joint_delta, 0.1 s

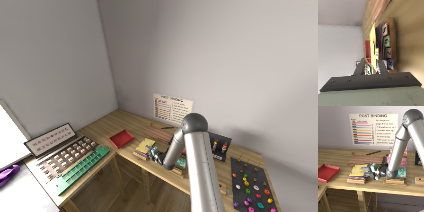R joints 10 47 15 126 -35 -62 79, 601 154 74, 78 57 -26, -14 -24 -96, 34. Torso joints 475. Base. Camera 23 139 736, 88 -11 -46, -12 -99 0

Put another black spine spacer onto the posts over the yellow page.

R502484503503499535522500 B500500500
